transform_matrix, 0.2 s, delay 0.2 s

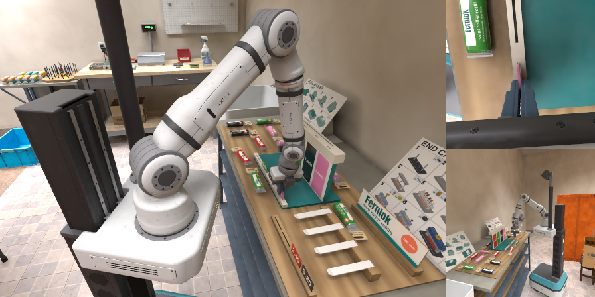R 378 327 870, -7 20 -98, 94 35 0, 2. Base. Camera 289 -429 1491, -15 85 -51, 98 18 -1
matrix: -0.344 0.936 -0.072 0.378 0.915 0.351 0.196 0.327 0.209 0.001 -0.978 0.870; gripper: 0.002
base: 0.000 0.000 0.000

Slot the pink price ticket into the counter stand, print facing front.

matrix: -0.343 0.937 -0.072 0.378 0.916 0.350 0.197 0.327 0.209 0.001 -0.978 0.865; gripper: 0.000
